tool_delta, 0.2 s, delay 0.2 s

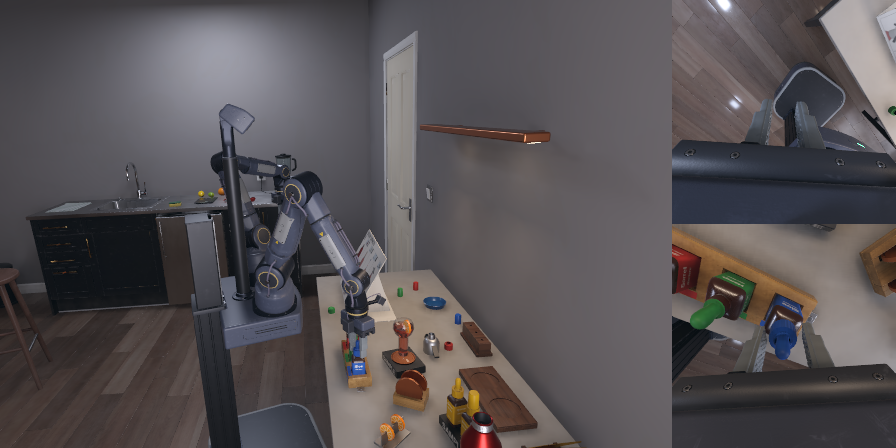R 41 702 1114, 0 100 0, 57 0 -82, 39. L -271 479 1938, 1 100 0, 77 0 -64, 25. Base. Camera 808, -1 26 97, 100 4 0

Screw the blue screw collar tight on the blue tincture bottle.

R500499501500500500461 B500500500
